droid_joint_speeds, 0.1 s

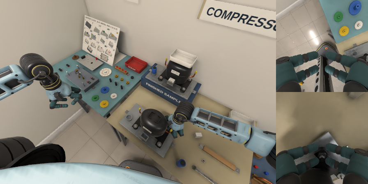R joints 52 40 -88 104 -125 76 40, 383 -126 837, 0 0 -100, -88 -48 0, 14, tips 19 -15 109, 19 15 109, -19 15 109, -19 -15 109. L joints 115 105 -119 132 -98 91 -22, 317 388 1037, 0 0 -100, 63 -77 0, 14, tips 19 15 109, 19 -15 109, -19 -15 109, -19 15 109. Torso joints 802. Base. Camera 124 18 1493, 58 13 -80, 22 -97 0

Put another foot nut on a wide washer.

[-0.03, 0.36, 0.07, 0.42, 0.00, 0.07, 0.30, 0.88, 0.000, 0.000, 0.000, 0.000, 0.000, 0.000, 0.000, 0.000, 0.000, 0.000, 0.000, 0.000, 0.00, 0.00, 0.00, 0.00, 0.00, 0.00, 0.00, 0.88, 0.000, 0.000, 0.000, 0.000, 0.000, 0.000, 0.000, 0.000, 0.000, 0.000, 0.000, 0.000, 0.000, 0.000, 0.000, 0.00]
